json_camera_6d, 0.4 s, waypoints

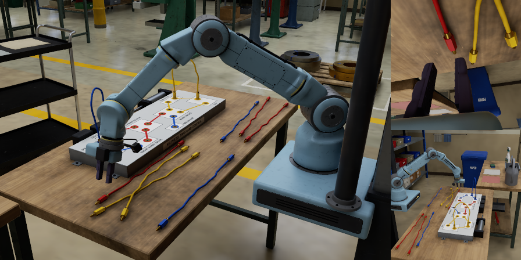R -249 137 1175, -15 97 19, 85 22 -48, 26. Base. Camera 685, 1 -91 -42
{"arm": {"position": [-0.249, 0.137, 1.175], "rotation": [0.506, -0.085, 0.859, 0.849, 0.225, -0.478], "gripper": 0.026}, "base": [0.000, 0.000, 0.000]}

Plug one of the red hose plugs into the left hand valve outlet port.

{"arm": {"position": [-0.253, 0.194, 1.188], "rotation": [0.433, 0.190, 0.881, 0.856, 0.219, -0.468], "gripper": 0.026}, "base": [0.000, 0.000, 0.000]}
